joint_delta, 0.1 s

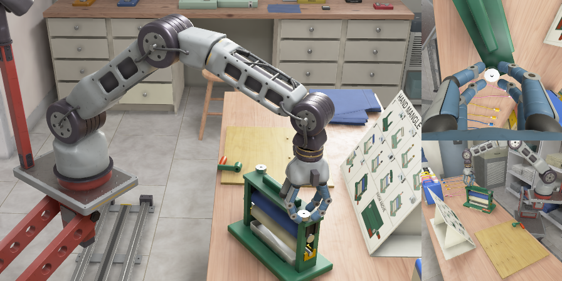R joints 82 45 67 0 68 -41, 383 -684 201, 0 0 -100, 76 -65 0, 21, tips 19 -18 147, 18 18 147, -18 18 147, -18 -19 147. Torso joints 404. Base. Camera -551 -1165 947, 68 55 -47, 63 -78 -1

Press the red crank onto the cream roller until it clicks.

R492475509500516513513t500493500i500507500m500506500r500494500 B500500500
